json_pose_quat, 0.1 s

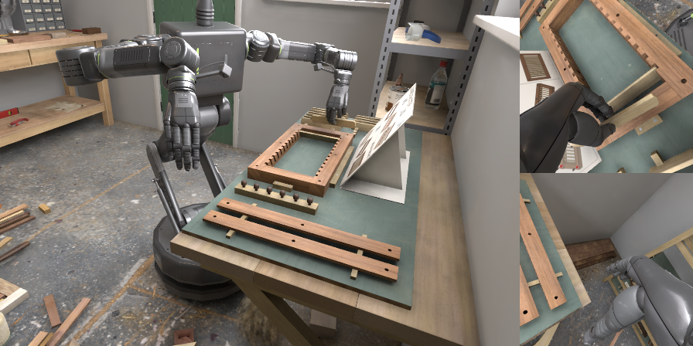R 591 -334 986, 0 0 -100, 91 -41 0, 96, tips 15 -12 123, 21 106 124, 4 106 125, -13 107 122, -28 104 102. L 381 369 888, -15 35 -93, -46 80 37, 0, tips 15 -40 124, 24 -55 126, 7 -56 125, -10 -42 56, -22 -41 51. Base. Camera 1270 -648 1333, -70 53 -47, 58 81 5
{"right": {"position": [0.591, -0.334, 0.986], "rotation": [0.000, -0.839, -0.544, 0.000], "gripper": 0.096, "thumb": [0.015, -0.012, 0.123], "index": [0.021, 0.106, 0.124], "middle": [0.004, 0.106, 0.125], "ring": [-0.013, 0.107, 0.122], "little": [-0.028, 0.104, 0.102]}, "left": {"position": [0.381, 0.369, 0.888], "rotation": [0.028, 0.249, -0.949, -0.189], "gripper": 0.000, "thumb": [0.015, -0.040, 0.124], "index": [0.024, -0.055, 0.126], "middle": [0.007, -0.056, 0.125], "ring": [-0.010, -0.042, 0.056], "little": [-0.022, -0.041, 0.051]}, "base": [0.000, 0.000, 0.000]}

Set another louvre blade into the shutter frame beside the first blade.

{"left": {"position": [0.393, 0.312, 0.889], "rotation": [0.034, 0.243, -0.942, -0.228], "thumb": [0.022, -0.081, 0.099], "index": [0.018, -0.030, 0.113], "middle": [0.004, -0.036, 0.112], "ring": [-0.010, -0.043, 0.056], "little": [-0.021, -0.041, 0.051]}}
